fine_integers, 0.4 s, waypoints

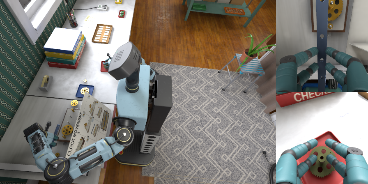R 368 -540 52, 69 -32 -65, -43 -90 0, 14, tips 18 -16 131, 19 14 132, -19 17 131, -19 -19 131. L 545 231 146, 0 -1 -100, -100 -1 0, 12, tips 18 14 131, 19 -14 130, -19 -14 130, -19 14 131. Base. Camera 59 430 1166, -1 -53 -85, -99 -9 7
36822,-54033,5214,26327,-5905,12152,1408,1834,-1598,13133,1857,1430,13150,-1857,1695,13145,-1857,-1859,13123,54472,23076,14640,22242,-22112,56,1188,1849,1375,13089,1857,-1432,13016,-1857,-1421,13043,-1857,1378,13055,0,0,0

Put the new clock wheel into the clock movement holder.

36609,-53299,7316,26437,-5645,12261,4391,1835,-2970,13156,1857,3022,13170,-1857,2977,13146,-1857,-2945,13118,54486,23088,14696,22285,-22098,63,37,1878,-201,12405,1957,902,11893,-1757,979,11839,-1757,-1024,11754,18,1,0
